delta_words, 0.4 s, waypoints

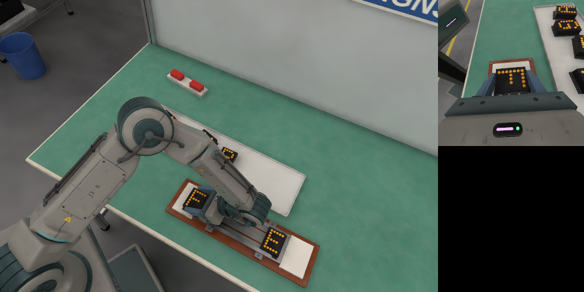R -39 853 360, -70 62 36, 47 1 88, 67. Base. Camera 900, 3 84 55, 100 -4 0

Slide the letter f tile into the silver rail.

R right 31 down 2 near 16 tipaway 0 close 11 B500500500
